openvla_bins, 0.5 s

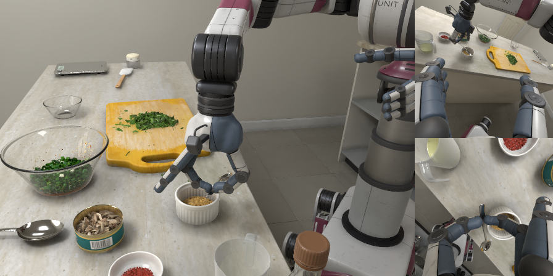R 8 95 641, -4 94 33, -95 -13 28, 1, tips 0 -11 128, 23 91 139, 0 7 132, -23 91 139. L 316 -109 677, -92 30 24, -5 -71 70, 126, tips 0 76 145, 23 -74 147, 0 -74 147, -23 -74 147. Camera 473, 2 -89 -45

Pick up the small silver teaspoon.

127 132 127 126 67 134 0 128 128 129 128 128 128 128 127 127 128 128 128 128 128 128 128 128 128 255 128 128 128 128 128 128 128 128 128 128 128 128
